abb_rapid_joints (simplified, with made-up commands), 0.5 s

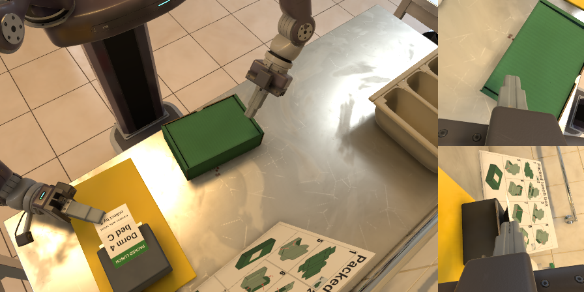R joints 47 99 -23 98 -85 -89 -84, 499 -337 107, 80 61 -1, 0 1 100, 0. L joints 6 38 30 89 -109 -40 35, 491 98 132, 17 -59 -79, -97 -26 -1, 0. Torso joints 832. Base. Camera 789 -256 776, -36 31 -88, 60 80 4
T_ROB_R: MoveAbsJ [47.4,99.1,-23.4,98.0,-84.7,-89.0,-84.3], v10, fine, tool0;
T_ROB_R: g_MoveTo 0.2;
T_ROB_L: MoveAbsJ [6.1,38.1,30.3,89.2,-108.7,-39.8,34.7], v10, fine, tool0;
T_ROB_L: g_MoveTo 0.0;
Set_torso [832.2];
Set_base [0.0,0.0,0.0];

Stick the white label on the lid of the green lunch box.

T_ROB_R: MoveAbsJ [47.9,94.9,-22.2,105.1,-85.4,-89.3,-88.2], v60, fine, tool0;
T_ROB_R: g_MoveTo 0.3;
T_ROB_L: MoveAbsJ [6.1,38.2,30.3,89.1,-108.7,-39.8,34.7], v10, fine, tool0;
Set_base [-0.1,0.0,0.0];
